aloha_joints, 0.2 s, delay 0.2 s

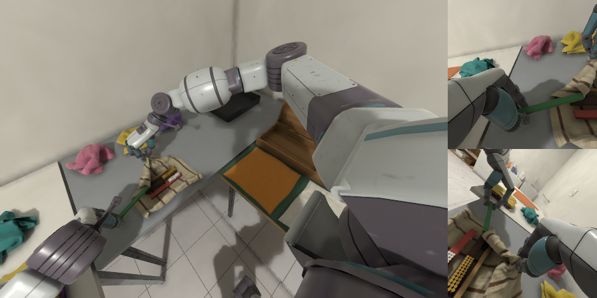R joints 113 49 -106 97 129 -34 -69, 727 -99 896, 15 21 -97, 4 98 22, 0, tips 21 47 154, 30 63 155, 6 60 154. L joints 69 48 -69 136 17 -96 106, 564 97 858, 13 -24 -96, -89 -45 0, 11, tips 22 -41 154, 30 -72 155, 5 -73 155. Torso joints 451. Base. Head -45 48. Camera 186 -55 1406, 47 -47 -74, -71 -71 0
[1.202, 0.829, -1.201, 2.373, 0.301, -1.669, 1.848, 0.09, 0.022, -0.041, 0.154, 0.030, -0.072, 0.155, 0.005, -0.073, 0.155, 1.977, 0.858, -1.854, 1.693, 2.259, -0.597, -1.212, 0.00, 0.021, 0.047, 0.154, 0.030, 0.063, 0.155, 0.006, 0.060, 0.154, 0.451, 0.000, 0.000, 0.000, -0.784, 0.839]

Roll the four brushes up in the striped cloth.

[1.196, 0.830, -1.205, 2.369, 0.298, -1.662, 1.849, 0.00, 0.023, -0.058, 0.148, 0.029, -0.060, 0.151, 0.006, -0.068, 0.153, 1.960, 0.795, -1.839, 1.573, 2.306, -0.701, -1.230, 0.00, 0.024, 0.069, 0.146, 0.029, 0.048, 0.149, 0.007, 0.054, 0.151, 0.454, 0.000, 0.000, 0.000, -0.783, 0.839]
